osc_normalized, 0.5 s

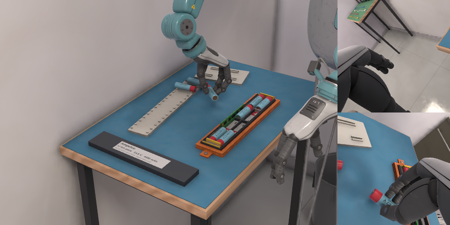R 117 -468 59, 4 -3 -100, -93 37 -5, 12, tips 15 32 124, 21 59 125, 4 60 125. L 282 -25 134, 0 0 -100, -100 0 0, 96, tips 15 12 123, 21 -106 124, 4 -106 125. Base. Camera 957 497 736, -50 -70 -51, -80 60 -3

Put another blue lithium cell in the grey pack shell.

[-0.103, 0.332, 0.002, -0.033, -0.059, -0.585, 1.00, 0.000, 0.000, 0.000, 0.000, 0.000, 0.000, 0.000, 0.000, 0.000, 0.000, 0.000, 0.000, 0.000, 0.000, 0.000, -1.00, 0.000, 0.000, 0.000, 0.000, 0.000, 0.000, 0.000, 0.000, 0.000, 0.000, 0.000, 0.000]
